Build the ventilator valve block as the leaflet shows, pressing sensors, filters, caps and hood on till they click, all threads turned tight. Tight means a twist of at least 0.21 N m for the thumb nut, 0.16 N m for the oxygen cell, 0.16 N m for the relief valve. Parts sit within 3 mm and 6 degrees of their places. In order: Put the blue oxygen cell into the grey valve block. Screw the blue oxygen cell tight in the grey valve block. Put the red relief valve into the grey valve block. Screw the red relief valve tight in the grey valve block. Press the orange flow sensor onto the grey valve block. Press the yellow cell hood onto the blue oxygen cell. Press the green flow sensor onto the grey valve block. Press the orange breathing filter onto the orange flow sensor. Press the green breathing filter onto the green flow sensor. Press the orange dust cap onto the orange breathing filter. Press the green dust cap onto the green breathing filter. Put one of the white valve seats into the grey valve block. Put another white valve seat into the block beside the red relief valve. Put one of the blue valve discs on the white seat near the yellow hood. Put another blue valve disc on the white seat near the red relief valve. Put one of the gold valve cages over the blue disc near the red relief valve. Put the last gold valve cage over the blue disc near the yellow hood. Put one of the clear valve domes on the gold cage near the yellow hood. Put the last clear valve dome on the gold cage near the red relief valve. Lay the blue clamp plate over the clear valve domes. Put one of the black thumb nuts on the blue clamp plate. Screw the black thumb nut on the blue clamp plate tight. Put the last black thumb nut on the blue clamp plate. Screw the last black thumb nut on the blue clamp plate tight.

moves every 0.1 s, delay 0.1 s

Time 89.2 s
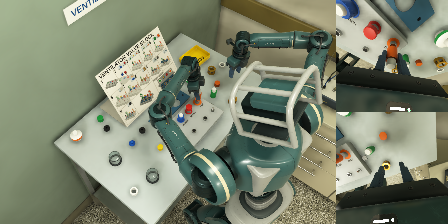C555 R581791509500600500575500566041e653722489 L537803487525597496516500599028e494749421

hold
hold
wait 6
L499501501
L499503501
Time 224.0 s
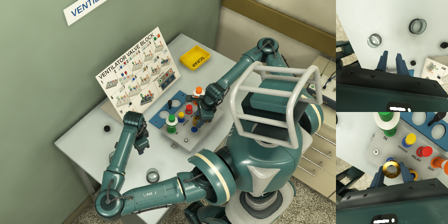C555 R531804444474597498490500599041e602738495 L470789406501600500445501584024e456744334

R495512499
hold
hold
R500499500
hold
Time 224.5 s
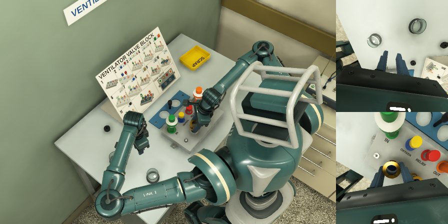C555 R530806444474597498490500599041e600740494 L470789406501600500445501584024e456744334

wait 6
R500501500
R502502500499500499500
R502504499
R502505500
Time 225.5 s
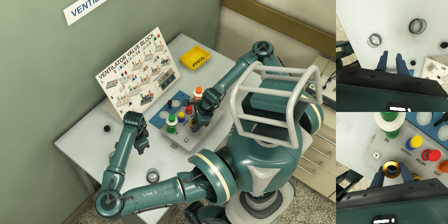C555 R530807444475597497490500599041e601740494 L470789406501600500445501584024e456744334

R501505500
R501505500
R500506500
R500506500
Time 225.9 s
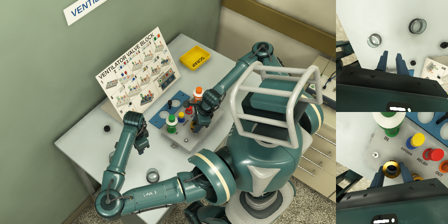C555 R531809444475597497490500599041e601741494 L470789406501600500445501584024e456744334

R500505500
R500505500
R500505500
R500505500
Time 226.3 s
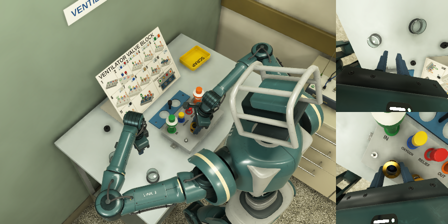C555 R531811444475597497490500599041e600743494 L470789406501600500445501584024e456744334

R500505500
R500506500
R500506500
R500505500
